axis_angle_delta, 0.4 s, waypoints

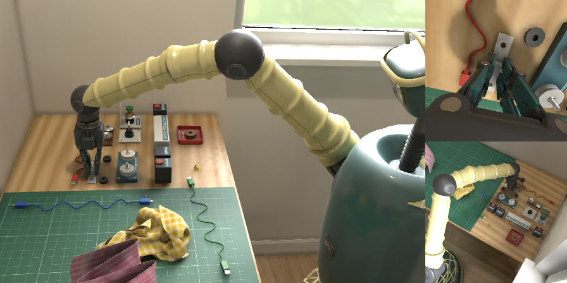R 819 -398 27, 0 0 -100, -100 8 0, 14. Base. Camera 728 769 877, -20 -82 -54, -98 19 7

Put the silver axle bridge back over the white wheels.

position: 0.0 0.0 0.4; rotation: -0.18 -0.97 -0.17 0.1; gripper: 0.6
base: 0.0 0.0 0.0
